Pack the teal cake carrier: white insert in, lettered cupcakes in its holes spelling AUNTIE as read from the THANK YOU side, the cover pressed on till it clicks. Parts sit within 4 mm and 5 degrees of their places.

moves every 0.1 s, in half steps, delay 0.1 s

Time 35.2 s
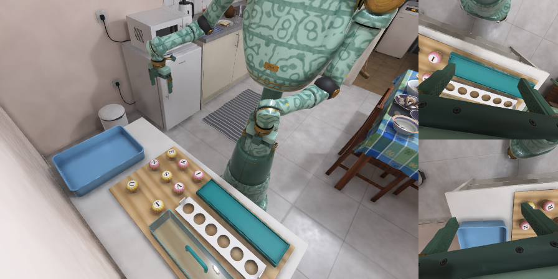C546 R445664493500600500582500443110e500597538 L554671392500600501582501442110e618612427

hold
Le510500482
Le522498453
Le531492433
Le530486424
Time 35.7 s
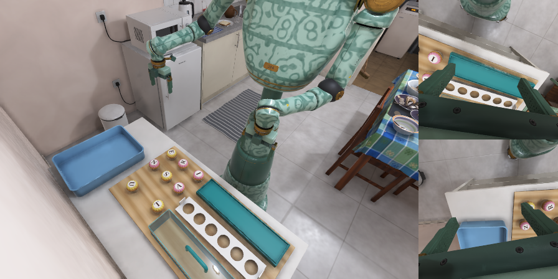C546 R445664493500600500582500443110e500598538 L554671392500600500582501442110e621611419

Le525480420
Le521476421
Le514470422
L502498499e508464424
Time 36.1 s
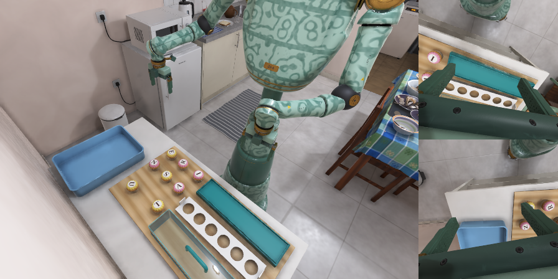C546 R445664493500600500582500443110e500598538 L554671392500600500582500442110e625606402

Le502460425
L502500499e495458429
Le489454434
Le485450439
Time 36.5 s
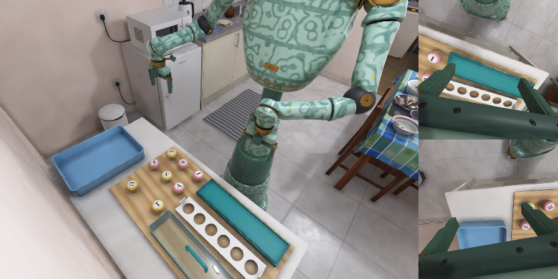C546 R445664493500600500582500443110e500598538 L554671392500600500582500442110e625600391

Le480448442
L500498500e476448447
L504486495500498500500e486456459
L508470490e501468471
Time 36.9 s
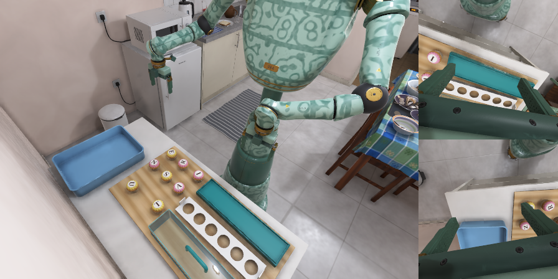C546 R445664493500600500582500443110e500598538 L554670392500600500582500443110e621588377

L512448485500498500500
L518428479500496500500
L520414475
L521406473502496499500
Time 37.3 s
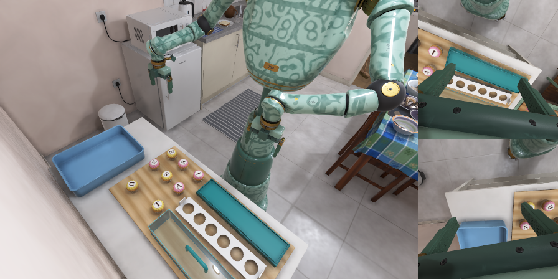C546 R445664493500600500582500443110e500598538 L558656388499600500583501445110e626580370

L521400473501494497500
L522400472499494498500
L522400472500494500500
L522400472502494499500
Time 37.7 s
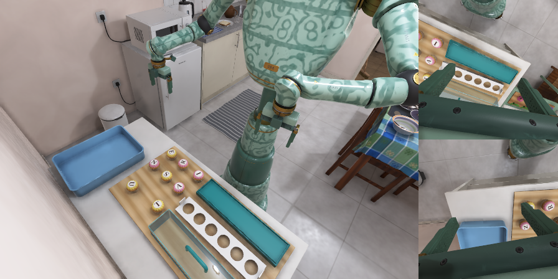C546 R445664493500600500582500443110e500598538 L562635382499600500585500448110e632568363

L522400472502494499500
L522400472
L522400472499496498500
L522400472501494497500
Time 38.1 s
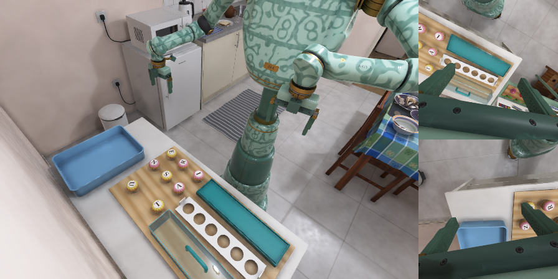C546 R445664493500600500582500443110e500598538 L567614376499600499587500451110e638555359

L522400472502494499500
L522398472500494500500
L522398472500494500500
L522400472
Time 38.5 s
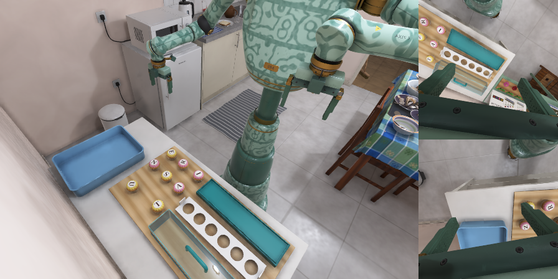C546 R445664493500600500582500443110e500598538 L572595371499600499589500455110e643544357

L522400472502496499500
L522400472501494497500
L521406473499494498500
L518414477500496500500
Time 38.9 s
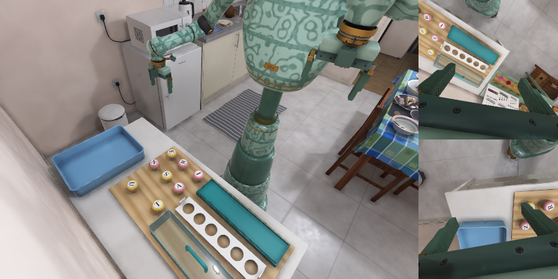C546 R445664493500600500582500443110e500598538 L576575365500600500591500458110e648531358

L516432480
L511454488502498499500
L506474494
hold
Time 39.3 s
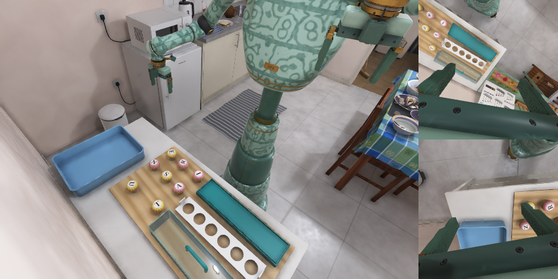C546 R445664493500600500582500443110e500598538 L579562361500600500591500460110e650522359

hold
hold
L502500499
R501498497
R502496485497500499500
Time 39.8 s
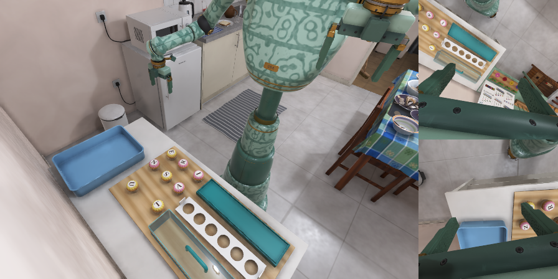C546 R445664493500600500582500443110e500598538 L579562361500600500591500459110e650522359

R503492467494500499500
R505488445491500496500e484502479
R506482423488502496500e477500472
R509474406486502492500e472500463
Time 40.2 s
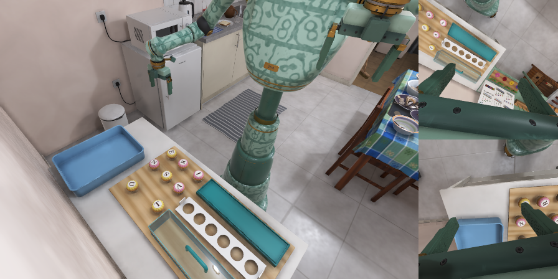C546 R446662486502600496582497443110e498598535 L579561361500600500591500460110e650522359

R513466390485500491500e468500454
R517456378482498490500e464498447
R523444369482498490500e461494442
R527432364481498488500e456488435
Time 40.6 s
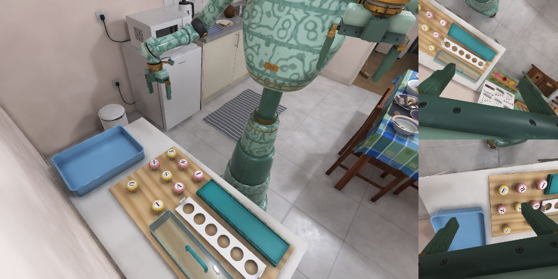C546 R448656463507599486581486444110e491598526 L579562361500600500591500460110e650522359

R532420364484498489500e452480431
R534410367485498488500e449470428
R539400375488496489500e448462426
R543394385491496489500e448452426
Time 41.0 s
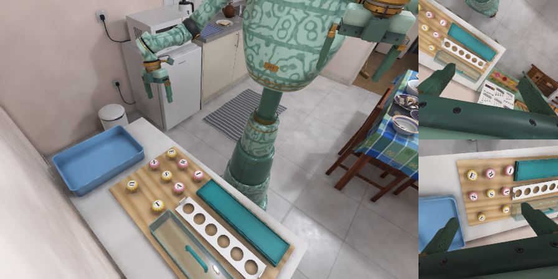C546 R454640435515596475581474447110e481594511 L579562361500600500591500460110e650522359

R545392400495496492500e449444428
R545388414499496491500e452434431
R541388431503498493500e454426435
R537392446505500497500e458420441
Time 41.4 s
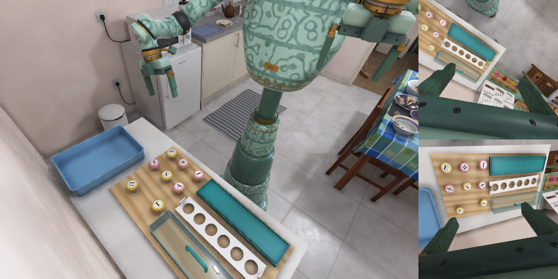C546 R465614411522594473580467450110e468578492 L579562361500600500591500460110e650522359

R535396461509502499500e463416450
R529400475511506502500e468410457
R522406486513510506500e472406463
R515412498516512506500e477406472
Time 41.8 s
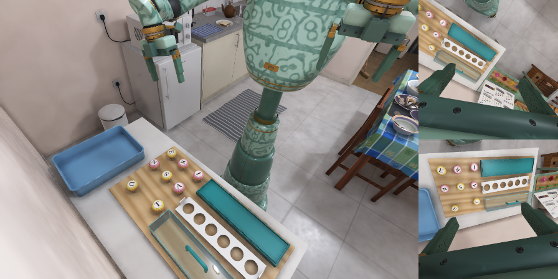C546 R470596404521596479579471446110e463564485 L579562361500600500591500460110e650522359

R509418506516514506500e483408480
R503424512514516508500e487410487
R499430517513518509500e491416494
R497436521513520509500e494422499
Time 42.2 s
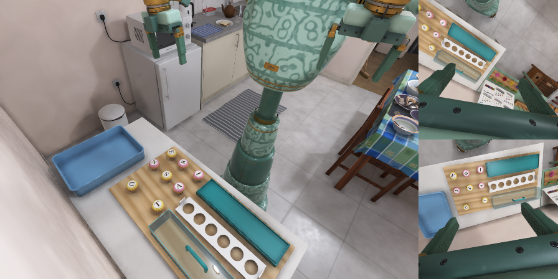C546 R472578405513598488574482435110e459545481 L579562361500600500591500459110e650522359

R495440522513520509500e499428503
R493448523512520507500e501438502
R492454521509518506500e503444508
R493462519506516506500
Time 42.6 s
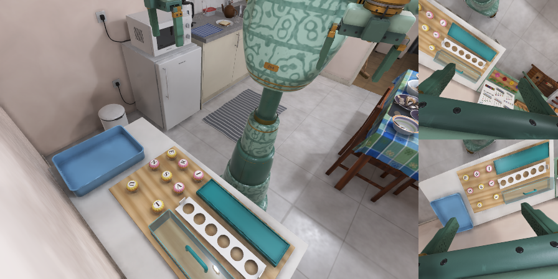C546 R471566409505600495565493424110e458530481 L579562361500600500591500460110e650521359

R495468518506514506500
R495474515505512504500
R498482511504508502500
R499490506501504502500
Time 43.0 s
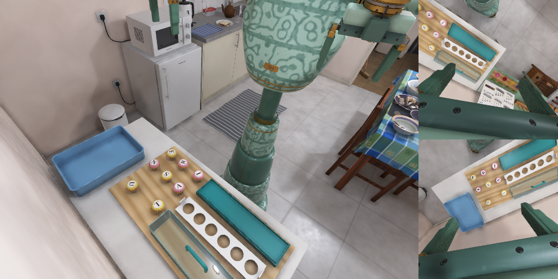C546 R470559413500600499555499417110e459521483 L579562361500600500591500459110e650522359

R499496503
hold
hold
hold
R500502500e502490499 L501502502
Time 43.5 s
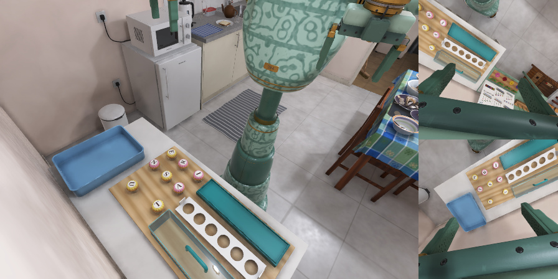C546 R469558413500600500554500416110e459521483 L579562361500600500591500459110e650522359

R500508500e501492502 L501508502e501500502
R500516500e502502503 L500516500e502504503
R501526502e502514503 L500526500e502514503
R501534502e502522503 L501534502e502524503
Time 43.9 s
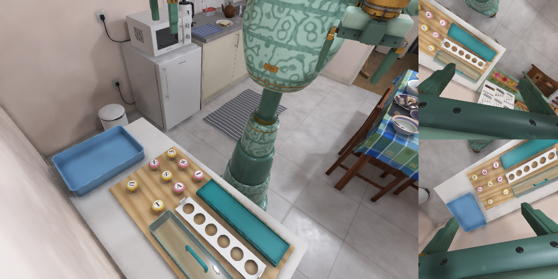C546 R469560413500600500554500416110e459520484 L579564361500600500591500460110e651522360

R501542502e502528503 L501542502e504530502
R500550500e501534502 L500550500e504536502
R500552500e501538502 L500552500e501538502
R500548500e501538502 L500548500e501538502
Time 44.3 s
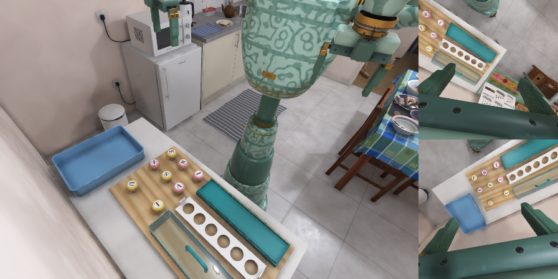C546 R469569413500600500554500416110e459526484 L579573361500600500591500460110e651529360

R501544502e501538502 L501546502e501540502
R501544502e500538500 L501544502e501540502
R501540502e500538500 L501540502e501538502
R500540500e500536500 L501540502e501536502
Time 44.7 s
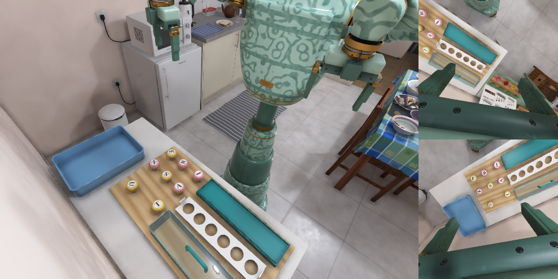C546 R469580413500600500554500416110e459534485 L579583361500600500591500460110e651537360

R500540500e502536499 L501540502e501536502
R501542502e500538500 L500542500e500538500
R501540502e500536500 L500540500e500538500
R500538500e500536500 L500538500e500536500
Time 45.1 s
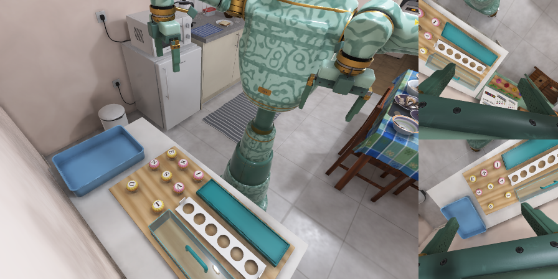C546 R469590413500600500554500416110e460544485 L579593361500600500591500460110e652547361

R500538500e502536499 L501538502e500536500
R501540502e500538500 L501540502e500538500
R501544502e500538500 L500542500e500538500
R500544500e500538500 L500544500e500538500
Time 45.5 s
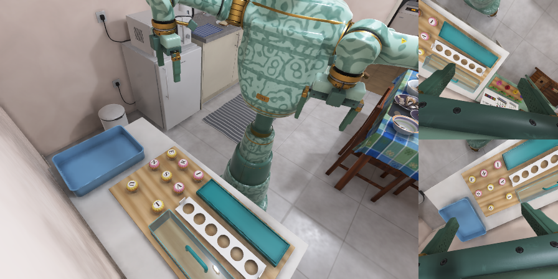C546 R469597413500600500555500416110e460550485 L579601361500600500591500460110e652553361

R500542500e500540500 L500544500e500540500
R501540502e499540498 L500540500e500540500
R501542502e500540500 L501540502e500540500
R500544500e499540498 L501544502e502542499
